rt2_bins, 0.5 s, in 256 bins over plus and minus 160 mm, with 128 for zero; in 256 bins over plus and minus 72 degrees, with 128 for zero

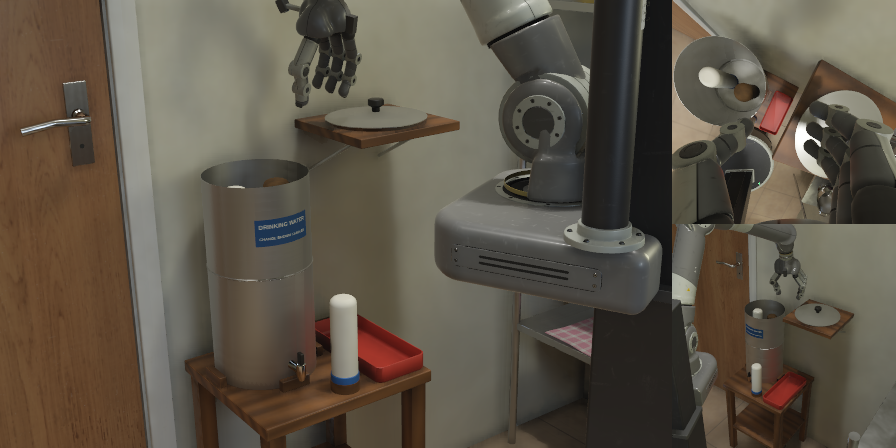R 618 -283 1038, 20 -10 -97, -1 -100 10, 72, tips 0 -54 176, 30 42 178, 0 41 178, -30 41 178. Base. Camera -351 1169 1356, 51 -80 -32, -84 -53 -3

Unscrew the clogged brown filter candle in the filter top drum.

0 143 153 114 129 146 153 157 128 133 128 128 126 128 128 126 128 128 126 128 128 128 128
